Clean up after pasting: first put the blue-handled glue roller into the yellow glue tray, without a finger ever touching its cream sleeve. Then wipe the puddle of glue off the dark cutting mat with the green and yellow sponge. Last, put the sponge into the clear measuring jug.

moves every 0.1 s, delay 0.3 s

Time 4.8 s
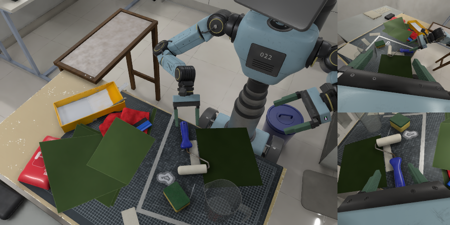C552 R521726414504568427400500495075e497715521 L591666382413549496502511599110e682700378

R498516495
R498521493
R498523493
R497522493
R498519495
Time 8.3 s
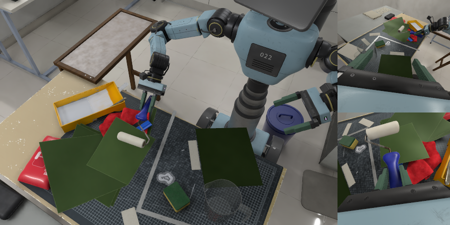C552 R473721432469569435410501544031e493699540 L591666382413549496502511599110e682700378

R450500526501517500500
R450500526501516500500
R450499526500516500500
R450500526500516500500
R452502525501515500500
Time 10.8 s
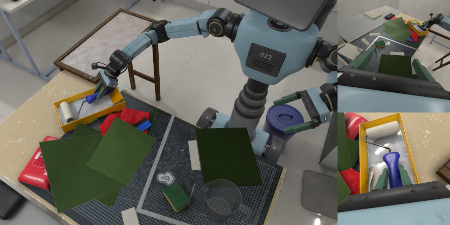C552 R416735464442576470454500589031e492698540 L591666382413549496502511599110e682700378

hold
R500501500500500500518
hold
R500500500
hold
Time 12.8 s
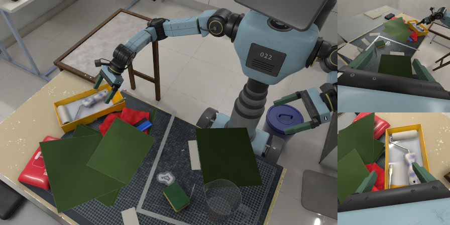C552 R425720452446575461442500581098e489693538 L591666382413549496502511599110e682700378

R534497457498484501500
R535499457498484501500
R535500457498484501500
R535500457498484501500
R534501457498484501500
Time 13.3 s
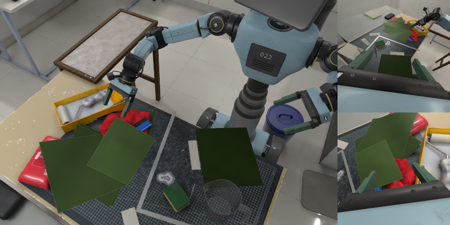C552 R443718428459572445421501561098e488698527 L591666382413549496501511599110e682700378

R534502457498485502500
R534503458498485502500
R535503458498484501500
R535504458498484501500
R535505458498485501500
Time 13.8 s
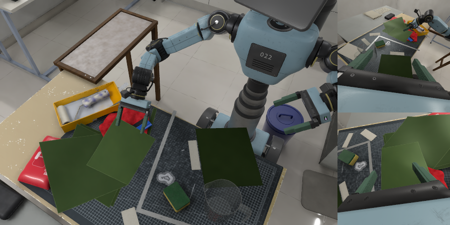C552 R462718404475570433406500535098e489705511 L591666382413549496501511599110e682700378

R535506459499485501500
R534507459499484501500
R534508459498484501500
R534509459498485501500
R534510460498485502500
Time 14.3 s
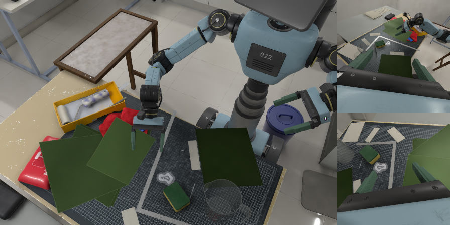C552 R483721379497567426400498503098e493708492 L591666382413549496501511599110e682700378

R533510461498485502500e520499464
R530509466498487501500
R525508471499490501500
R517506480499493501500
R511503487499495500500
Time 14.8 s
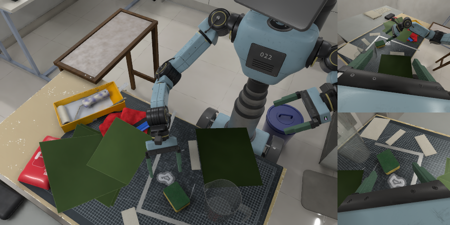C552 R502727357517565426404496474098e501707472 L591666382413549496501511599110e682700378

R505501494
hold
R500500500500500500500
hold
R500501500500500500494
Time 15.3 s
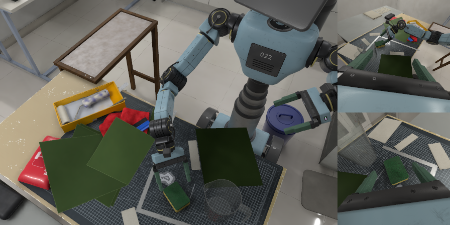C552 R509729349524564427407495464098e507705462 L591666382413549496502511599110e682700378

R500505498
R501510495
R502516491500499500500
R502522489
R502523490500499500500
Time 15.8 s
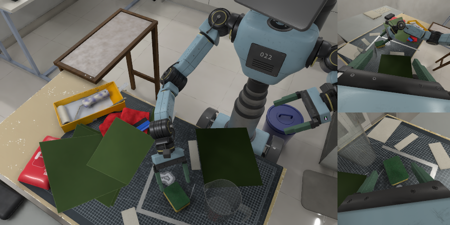C552 R509730348524564427407495464092e508705462 L591666382413549496502511599110e682700378

R501520493
R501514496
R500508499
R500504500
hold
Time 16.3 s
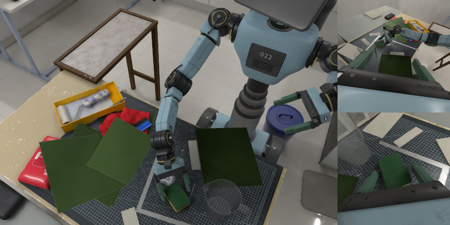C552 R510741344526564428407495463092e513705457 L591666382413549496502511599110e682700378

hold
R500500500500500500460
R500500500500500500460
R500500500500500500465
hold
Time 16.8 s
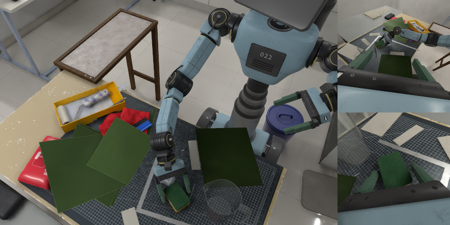C552 R510743344525564428407495463091e514706456 L591666382413549496502511599110e682700378

R500500500
hold
hold
hold
R500497501
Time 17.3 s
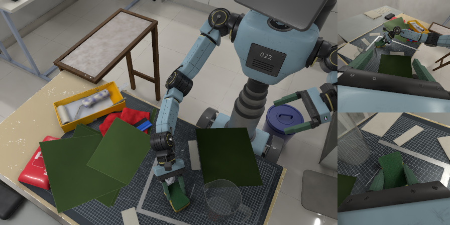C552 R510742344525564428407495463050e514706456 L591666382413549496502511599110e682700378

R499493502500499500500
R497490507500497500500
R495488512500494500500
R492492519500489500500
R491495523500485500500
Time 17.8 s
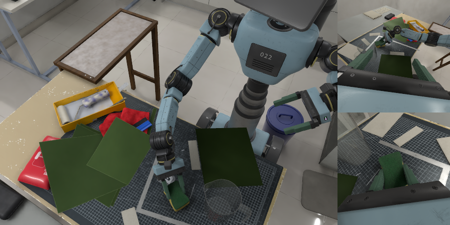C552 R510741344526564428408495462050e513705457 L591666382413549496502511599110e682700378

R489498526501484500500
R490499526500483500500
R491503523500485500500
R492506519500489500500
R495510513501493500500
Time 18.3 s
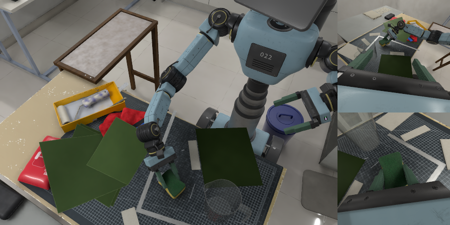C552 R505737356542565436419495441050e507704461 L591666382413549496502511599110e682700378

R497513507
R499511503
R500508501
R499504501500500500500
hold
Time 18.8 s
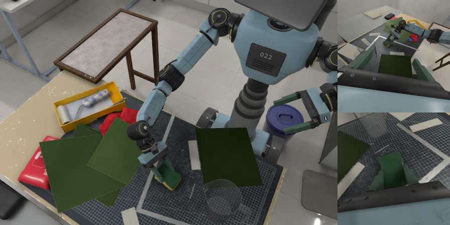C552 R502742364551565443429495430050e505702462 L591666382413549496502511599110e682700378

hold
R500502500
hold
hold
hold
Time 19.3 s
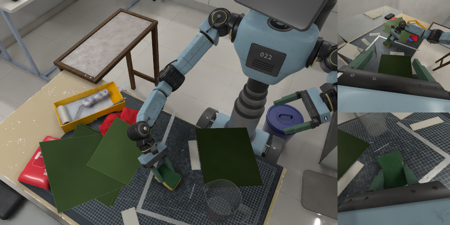C552 R502743364552564443429495430050e505703463 L591666382413549496502511599110e682700378

hold
R502503503
R504504505
R502504504
R499503502
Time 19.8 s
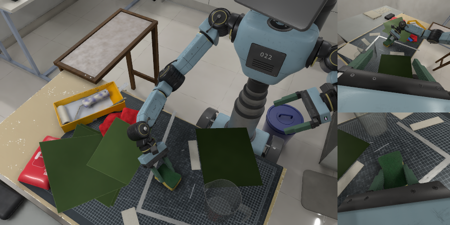C552 R502743364552564443429495430050e505703462 L591666382413549496502511599110e682700378

R496503500
R495503497
R495503495
R497503494
R500503496
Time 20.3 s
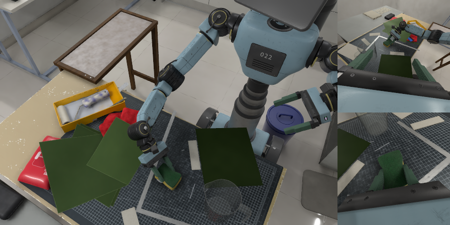C552 R502743364552564443429495430050e505704464 L591666382413549496502511599110e682700378

R503503498
R505503502
R506503505
R504503506
R502503506
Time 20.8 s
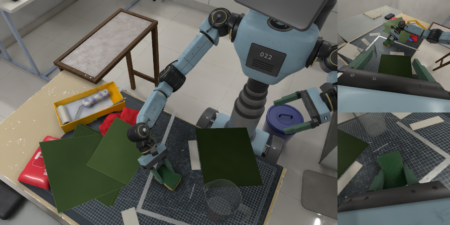C552 R502743363552564443429495430050e506702461 L591666382413549496502511599110e682700378

R498503503
R495503500
R494503496
R494503494
R497503494
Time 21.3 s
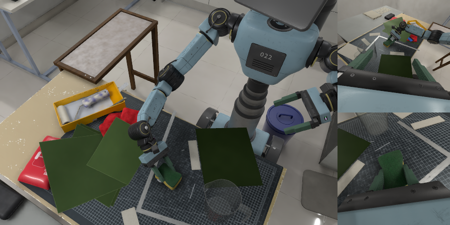C552 R502743365551564443429494430050e504704464 L591666382413549496502511599110e682700378

R500503495
R503502498
R506502502
R506503506
R505503508
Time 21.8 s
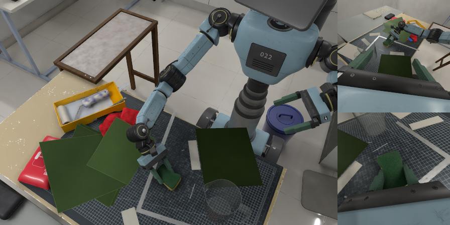C552 R501743363552564444429495429050e506701460 L591666382413549496502511599110e682700378

R502503507
R498503504
R495503499
R493503495
R493503492
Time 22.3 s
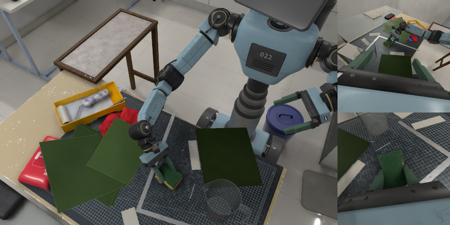C552 R503743365551564443429494430050e504705465 L591666382413549496502511599110e682700378

R495503491
R500503495
R504503499
R506503504
R508503508e499516514
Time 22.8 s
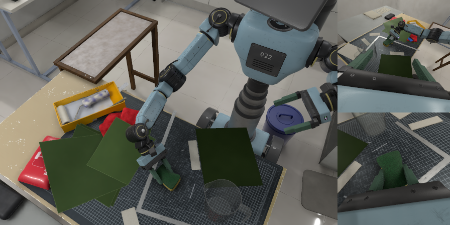C552 R501743362552564444429495429050e506700459 L591666382413549496502511599110e682700378

R507503510
R504503509
R498503504
R494503498
R491503492
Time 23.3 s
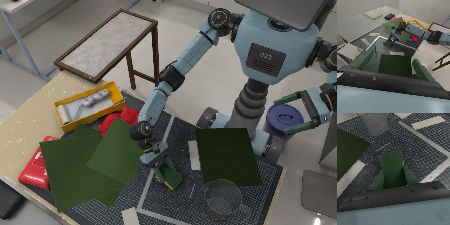C552 R503743365551564443429494430050e505705464 L591666382413549496502511599110e682700378

R491502489
R494502490
R499503493
R504503500
R508502506
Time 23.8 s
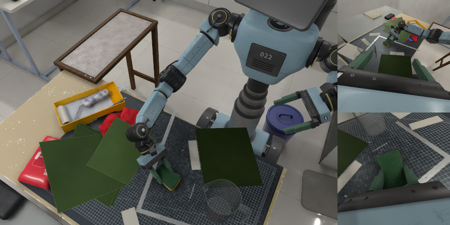C552 R501743363552564444429495429050e506701460 L591666382413549496502511599110e682700378

R510503511
R510503513
R505503510
R498503504
R492503496
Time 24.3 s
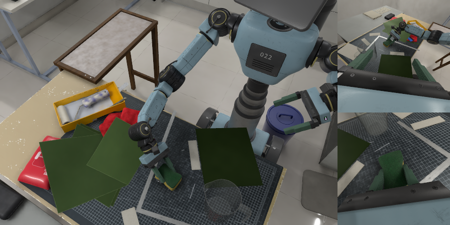C552 R503743364551564443429494430050e505704463 L591666382413549496502511599110e682700378

R489503490
R489502487
R492502486
R498502492
R505502500
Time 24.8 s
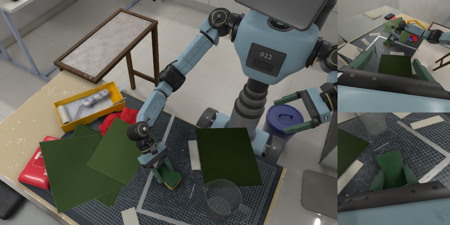C552 R502743364552564443429495430050e505703462 L591666382413549496502511599110e682700378

R510503509
R513503515
R511503516
R506503512
R498503504
